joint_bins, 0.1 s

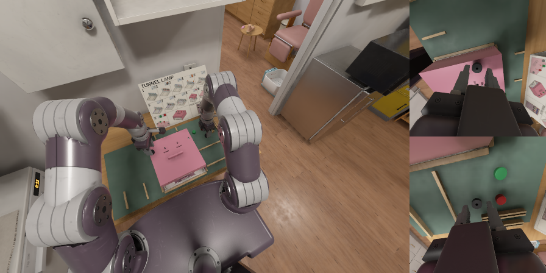R joints 13 43 33 79 0 25 -102, 469 -283 58, 0 0 -100, 100 -1 0, 41. L joints -21 32 19 96 -1 33 87, 443 44 165, 0 1 -100, 90 -43 0, 38. Torso joints 837. Base. Camera 6 -33 830, 48 -25 -84, -45 -89 0

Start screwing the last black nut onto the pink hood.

128 130 128 127 128 127 128 111 128 128 128 128 128 128 128 102 128 128 128 128
